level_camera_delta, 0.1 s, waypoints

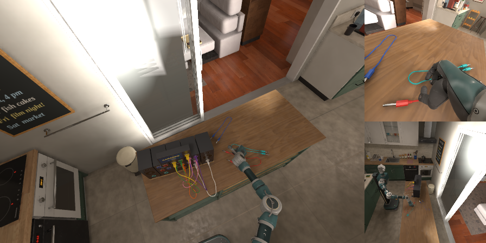R 251 1335 517, -26 91 33, 78 0 62, 8, tips 18 31 107, 18 63 108, 7 44 74, -10 40 66, -21 39 59. Base. Camera 2213, -12 84 53, 99 14 0

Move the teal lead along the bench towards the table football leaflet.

R489508513500500499501t500499500i500500500m500500500r500499500l500499500 B500500500
